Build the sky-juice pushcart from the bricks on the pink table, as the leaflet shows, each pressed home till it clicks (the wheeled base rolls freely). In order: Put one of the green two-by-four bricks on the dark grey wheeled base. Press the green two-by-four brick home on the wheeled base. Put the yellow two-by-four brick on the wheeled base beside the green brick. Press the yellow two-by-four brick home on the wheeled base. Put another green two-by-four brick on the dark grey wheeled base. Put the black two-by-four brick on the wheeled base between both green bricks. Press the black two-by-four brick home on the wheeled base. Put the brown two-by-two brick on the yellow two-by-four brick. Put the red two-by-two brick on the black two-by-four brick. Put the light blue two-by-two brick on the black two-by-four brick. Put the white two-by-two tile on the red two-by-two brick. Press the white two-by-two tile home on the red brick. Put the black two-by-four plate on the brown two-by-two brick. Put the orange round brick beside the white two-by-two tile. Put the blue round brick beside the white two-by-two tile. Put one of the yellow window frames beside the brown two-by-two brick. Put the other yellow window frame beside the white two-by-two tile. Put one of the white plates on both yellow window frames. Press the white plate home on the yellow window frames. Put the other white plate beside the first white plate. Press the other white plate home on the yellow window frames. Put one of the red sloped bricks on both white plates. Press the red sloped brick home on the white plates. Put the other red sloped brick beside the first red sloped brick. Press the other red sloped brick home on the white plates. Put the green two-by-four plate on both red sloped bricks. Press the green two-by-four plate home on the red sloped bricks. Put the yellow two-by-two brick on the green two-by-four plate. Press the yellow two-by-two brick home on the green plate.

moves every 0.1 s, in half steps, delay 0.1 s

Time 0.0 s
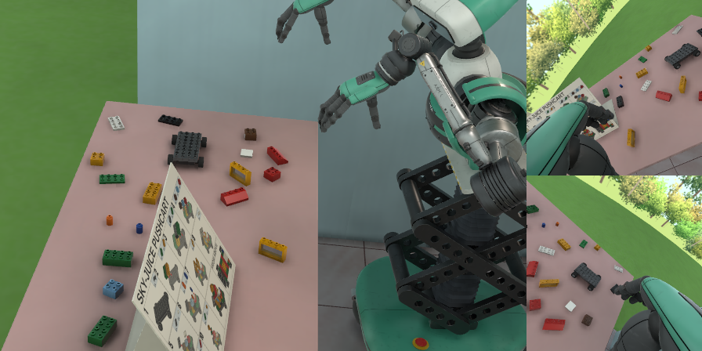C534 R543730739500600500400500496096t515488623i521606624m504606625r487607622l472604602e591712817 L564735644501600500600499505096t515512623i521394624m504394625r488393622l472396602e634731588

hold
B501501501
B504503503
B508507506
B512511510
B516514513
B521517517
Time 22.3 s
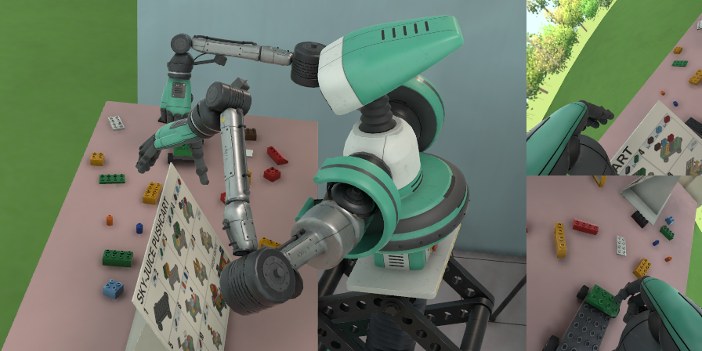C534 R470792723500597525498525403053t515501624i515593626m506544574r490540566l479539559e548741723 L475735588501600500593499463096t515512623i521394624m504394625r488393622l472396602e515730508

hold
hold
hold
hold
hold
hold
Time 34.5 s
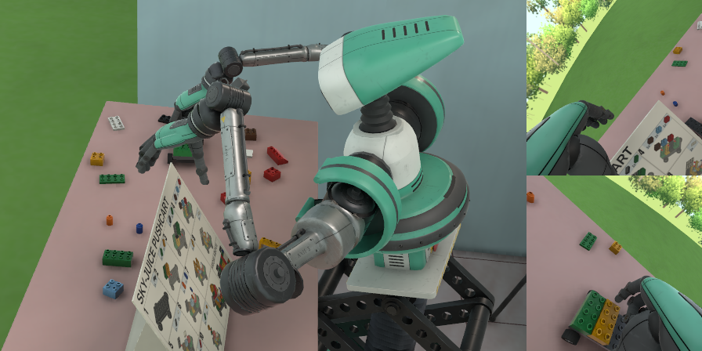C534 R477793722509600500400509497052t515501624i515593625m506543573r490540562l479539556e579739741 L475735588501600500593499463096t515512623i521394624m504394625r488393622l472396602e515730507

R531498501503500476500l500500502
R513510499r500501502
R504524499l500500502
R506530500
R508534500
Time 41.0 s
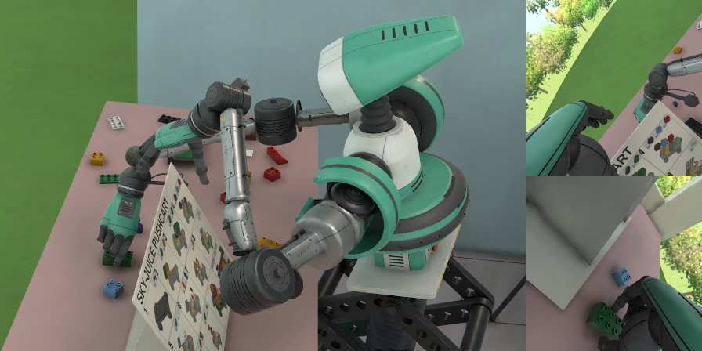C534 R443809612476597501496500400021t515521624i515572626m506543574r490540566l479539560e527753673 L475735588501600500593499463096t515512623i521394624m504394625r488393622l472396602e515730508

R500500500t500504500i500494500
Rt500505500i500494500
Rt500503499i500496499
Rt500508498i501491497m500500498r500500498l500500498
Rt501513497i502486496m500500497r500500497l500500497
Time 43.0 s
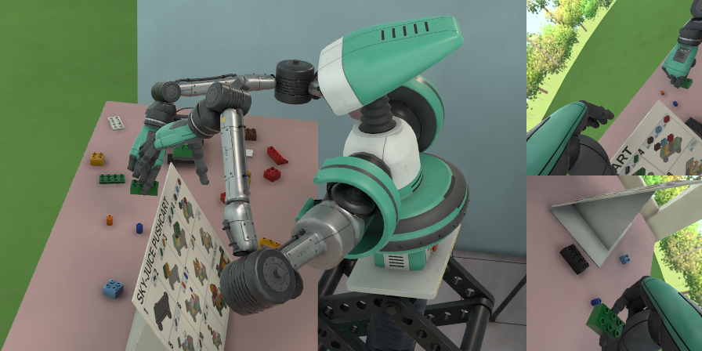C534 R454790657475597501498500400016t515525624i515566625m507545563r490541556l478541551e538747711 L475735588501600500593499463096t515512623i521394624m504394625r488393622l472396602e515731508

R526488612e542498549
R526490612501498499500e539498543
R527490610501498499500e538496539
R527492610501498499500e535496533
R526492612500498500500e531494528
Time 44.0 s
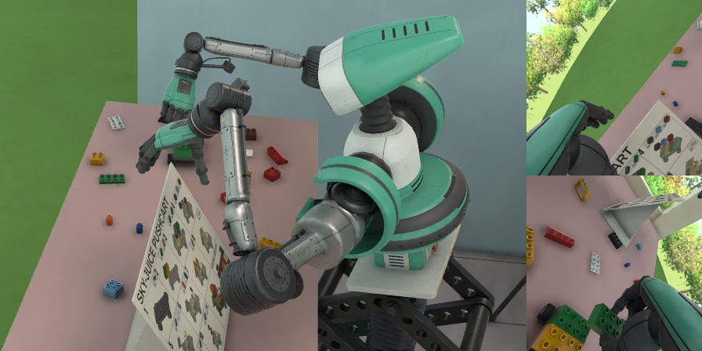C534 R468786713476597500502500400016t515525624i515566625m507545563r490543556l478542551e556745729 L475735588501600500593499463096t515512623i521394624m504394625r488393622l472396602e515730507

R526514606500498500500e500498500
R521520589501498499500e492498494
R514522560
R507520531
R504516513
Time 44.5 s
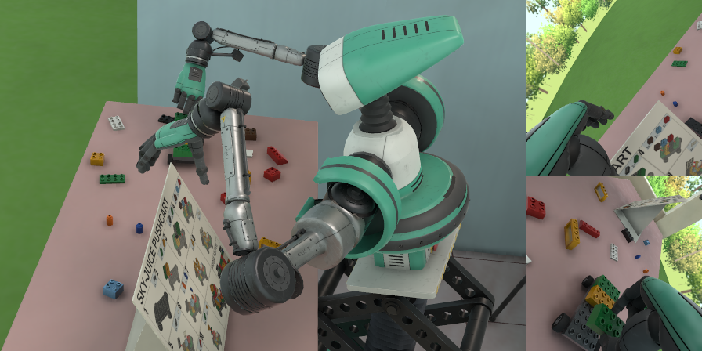C534 R473791735476597499503500400016t515525624i515566625m507545563r490543556l478542551e556745729 L475735588501600500593499463096t515512623i521394624m504394625r488393622l472396602e515730507

R501512504
R500508503
R500504500
R500502500
hold
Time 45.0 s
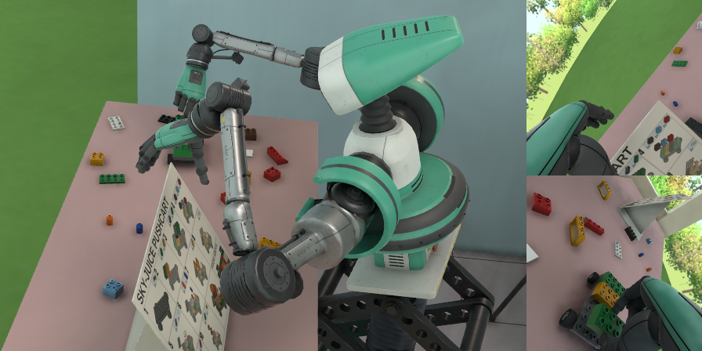C534 R473793736476597500503501400016t515525624i515566625m507545563r490543556l478542551e555746729 L475735588501600500593499463096t515512623i521394624m504394625r488393622l472396602e515730507

hold
hold
R500512503500500503500
R500526506
R500534506
R499530501
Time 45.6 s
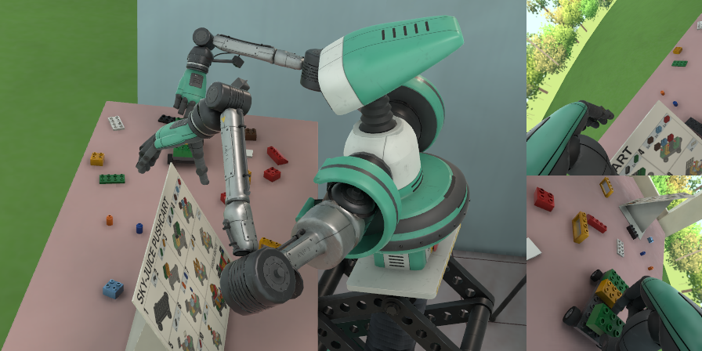C534 R473796737475597500503501400016t515525624i515566625m507545563r490543556l478542551e556747729 L475735588501600500593499463096t515512623i521394624m504394625r488393622l472396602e515730507

R500520500
R500510500
R500504500
hold
hold
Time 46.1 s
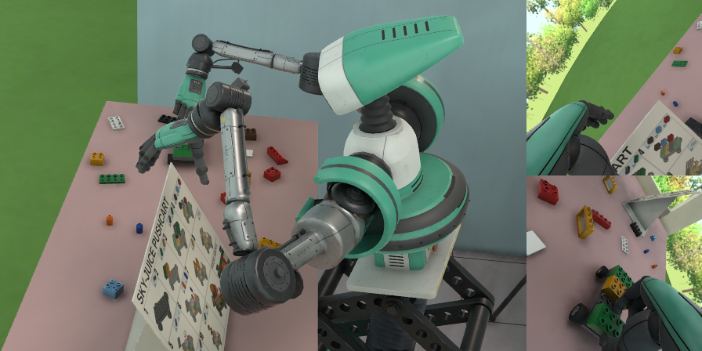C534 R473800737475597500503501400016t515525624i515566625m507545563r490543556l478542551e555749728 L475735588501600500593499463096t515512623i521394624m504394625r488393622l472396602e515730507

R500516500t502519495i502483495
R500530500t503530490i504473489m500500501r500500501
R501540499t504535487i506468486
R500548500i507467485
R498546504m500500499
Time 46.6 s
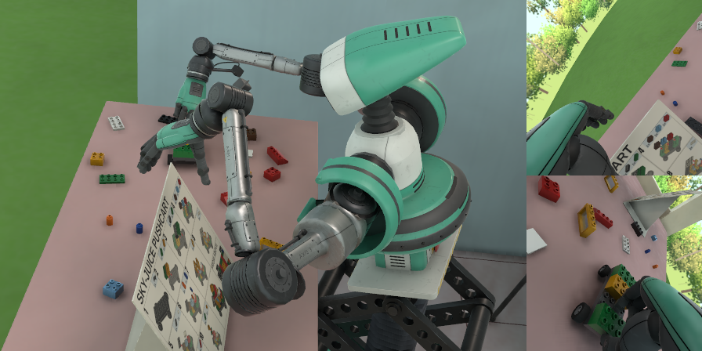C534 R473802736474596500503501400014t514526624i515565625m507545563r490543556l478542551e554750727 L476734587501600500593499463096t515512623i521394624m504394625r488393622l472396602e515730507

R500548506500500497500r500500499
hold
R501542507
R501524507
R501506507
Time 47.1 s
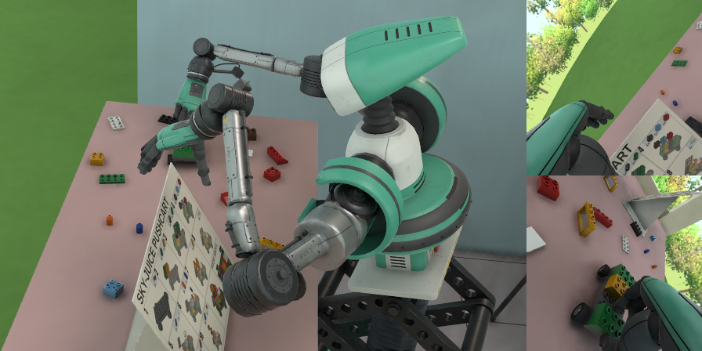C534 R473802736473596499503500400015t515524624i515564624m507545562r490543556l478542551e554750727 L476735587501600500593499463096t515512623i521394624m504394625r488393622l472396602e515730507

R500502506
hold
hold
hold
hold
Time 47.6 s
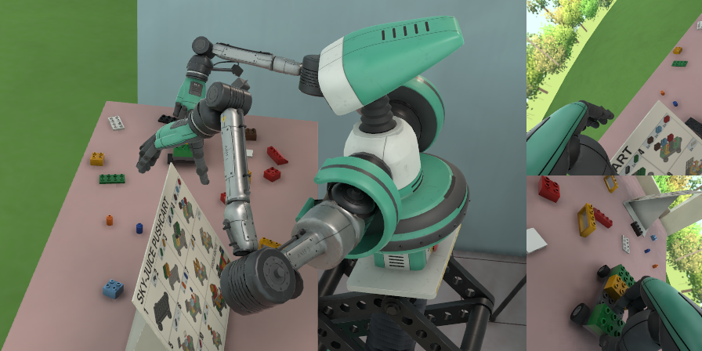C534 R473802737474597500503500400015t515524625i515564624m507545562r490543556l478542551e555750728 L475734587501600500593499463096t515512623i521394624m504394625r488393622l472396602e515731508

hold
hold
hold
R500502500t502519495i503483495
R500500500t500501500i500499500
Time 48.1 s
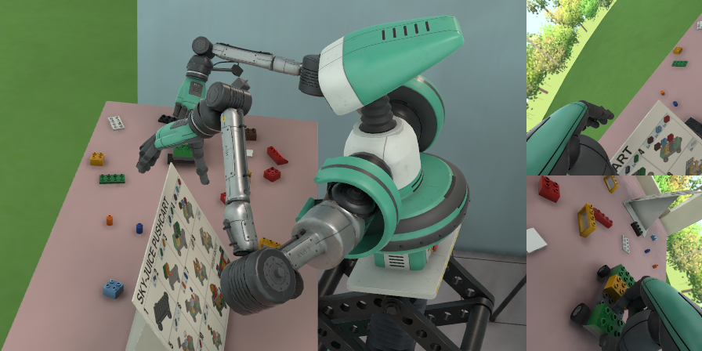C534 R473802737474597500503500400015t515524625i515564624m507545562r490543556l478542551e555750727 L475734588501600500593499463096t515512623i521394624m504394625r488393622l472396602e515730508

Rt500499500i500501500
R501500501t500499500i500501500
R500498500t500499500i500502500
R500496500t500498500i500502500
R500490500t500492499i500510500m500499504r500499504l501498502
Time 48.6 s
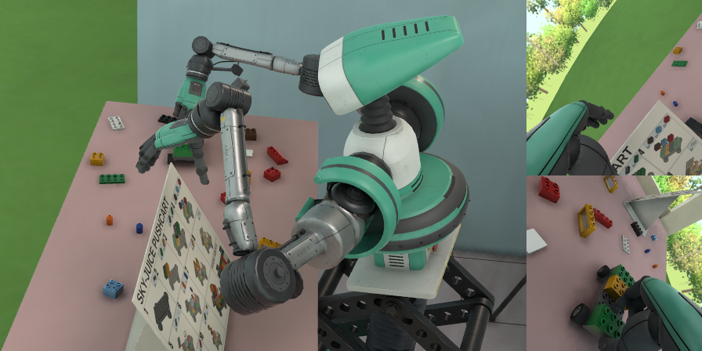C534 R473802737475597500503500400020t515521625i515567625m507545562r490543556l478542551e555750728 L475735588501600500593499463096t515512623i521394624m504394625r488393622l472396602e515730508

R500480500t500489499i500515500m500499506l500499503
R500470500t500486500i500518501m500500506r500497504l501498506e503482506
R501464499t500485500i500518500m500500506r500499505l500499504e504480507
R502468493500504500500t500485500i500517500m499500506r500499505
R501474480500510497500i500510500r500500504l500500502
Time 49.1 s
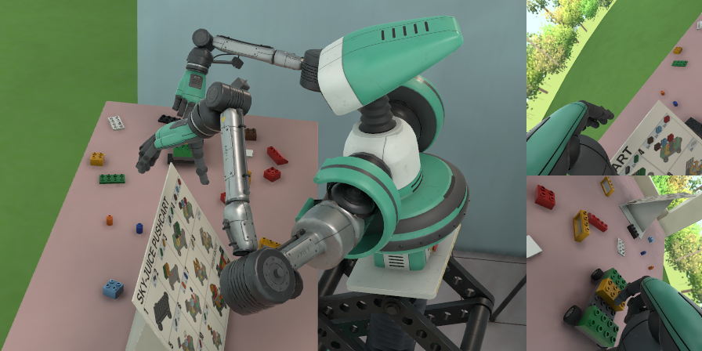C534 R473796737475597500503501400049t515503625i515590625m507544571r490540562l478540557e555747729 L475734588501600500593499463096t515512623i521394624m504394625r488393622l472396602e515731508

R501480456499522493500
R500480432499532490500m500500501r500500502
R504482418499538490500r500500501l501500501
R505486414496540490500e543494523
R505490414496540490500
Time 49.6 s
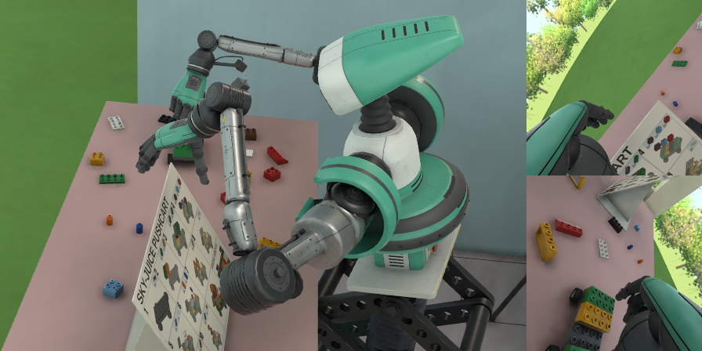C534 R473790721483598505476501403060t515495624i515598626m506544574r490540566l479540559e566746735 L475735588501600500593499463096t515512623i521394624m504394625r488393622l472396602e515730508

R503490414493540490500l500499501
R503492414493540490500
R503494414493540490500
R503496414495540491500
R503496414493540493500e497488500
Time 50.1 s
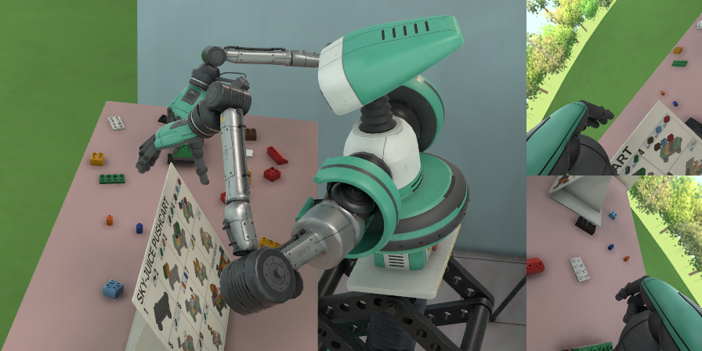C534 R474789701493600505448501415060t515495624i515598626m506544574r490540566l479539560e569745737 L475735588501600500593499463096t515512623i521394624m504394625r488393622l472396602e515730508

R503498414492540491500e493486498
R503498414490540492500e487488495
R503500414490540492500e482490492
R504500412490540492500
R504502412490542492500
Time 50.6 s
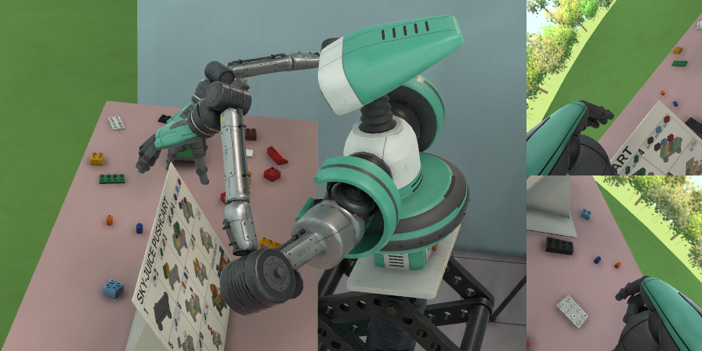C534 R475789679501600500422500438060t515495624i515598626m506544574r490540566l479539560e567742736 L475734588501600500593499463096t515512623i521394624m504394625r488393622l472396602e515730508

R504504412490542495500
R504504415489540497500
R504504415489540497500
R504506415489540497500e457500471
R504510415489540497500e453502467
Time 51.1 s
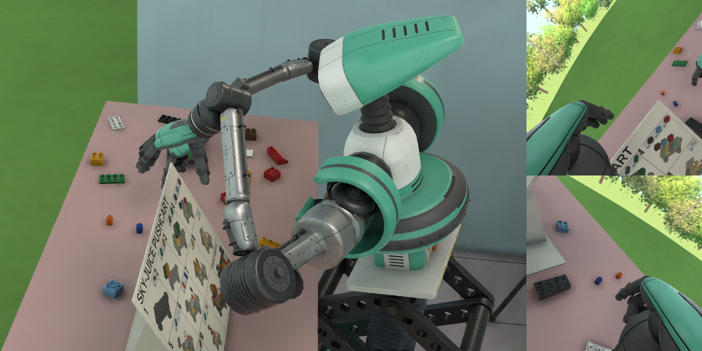C534 R476790657503599490405500468060t515495624i515598626m506544574r490540566l479539560e558742731 L475735588501600500593499463096t515512623i521394624m504394625r488393622l472396602e515730507

R504510418487540498500e452506462
R505514417487542498500
R505516420489542499500
R505522422490538501500
R506526438490530501500
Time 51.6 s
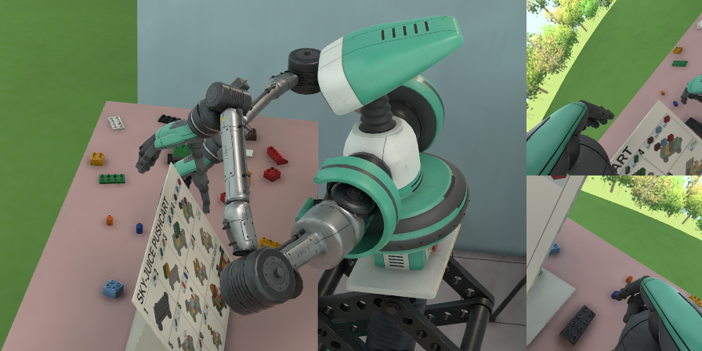C534 R477793636499598480400500503060t515495624i515598626m506544574r490540566l479539560e546744721 L475735588501600500593499463096t515512623i521394624m504394625r488393622l472396602e515730508

R503526456493522501500
R501522477497514500500
R501518489
R500514497500502500500
R501508499e500498500
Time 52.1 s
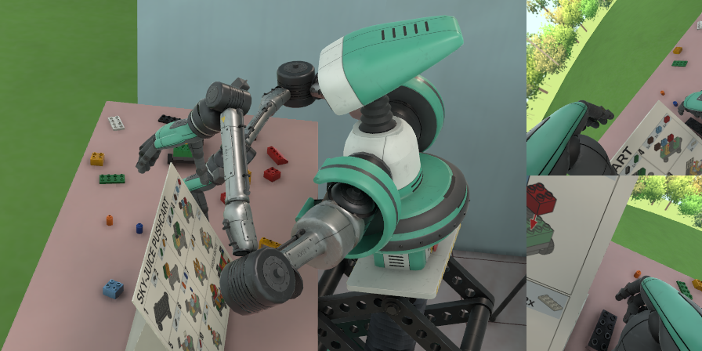C534 R477799628496597477401500517060t515495624i515598626m506544574r490540566l479539560e540749713 L475735588501600500593499463096t515512623i521394624m504394625r488393622l472396602e515730508

hold
hold
hold
R500514500500502500500t500503500i500498500
R499528501t500505500i500496500
R499538501497502500500t500505500i500496500
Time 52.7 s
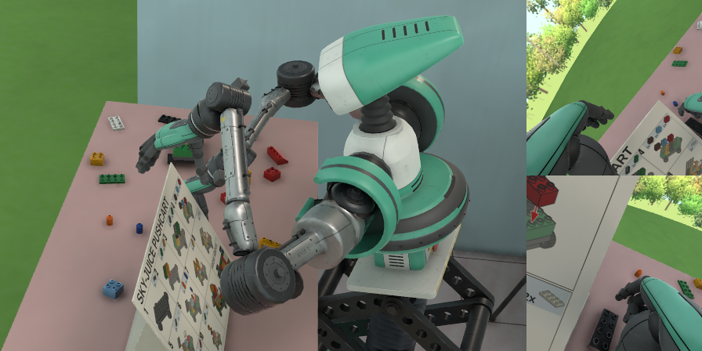C534 R477802628496597477402500518058t515497624i515596626m506544574r490540566l479539560e540751712 L475735588501600500593499463096t515512623i521394624m504394625r488393622l472396602e515730507

R499536501t500505500i500496500
R499530501500502500500t500505500i500496500
R500520500t500505500i500496500
R501510499t500505500i500496500
Rt500505500i500496500
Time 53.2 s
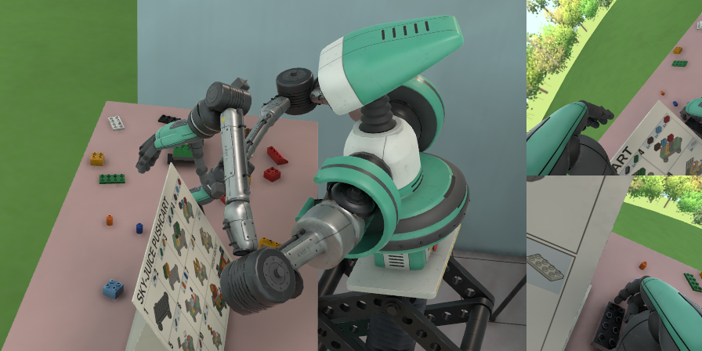C534 R477809628496597476402500519047t515504624i515590626m506544574r490540566l479539560e540754712 L475735588501600500593499463096t515512623i521394624m504394625r488393622l472396602e515730507

Rt500505500i500496500
Rt500504500i500496500
Rt500504500i500496500
Rt500503500i500497500
Rt501508500i501492500m500500498r500500498l500501498
R500496500t501514499i501487499m500500497r500500497l501500497
